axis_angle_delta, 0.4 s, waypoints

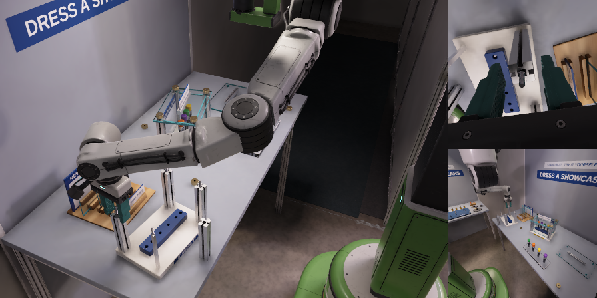R 664 455 163, 0 1 -100, 99 -13 0, 44. Base. Camera 134 971 906, 32 -72 -61, -91 -42 1

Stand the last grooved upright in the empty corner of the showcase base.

position: -4.1 -1.3 5.6; rotation: -0.04 0.07 -1.00 0.6
